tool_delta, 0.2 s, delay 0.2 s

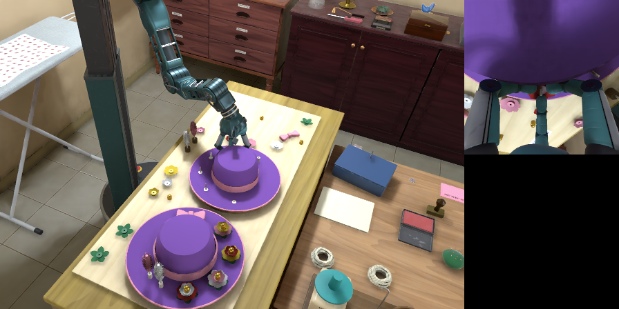R 47 956 1065, 0 100 1, -90 -1 44, 18, tips 0 -18 136, 15 9 136, -15 9 136. Base. Camera 1001, 4 68 74, 100 -5 0

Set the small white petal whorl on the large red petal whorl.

R506503467500500498501t500500500i500500500m499500500 B500500500
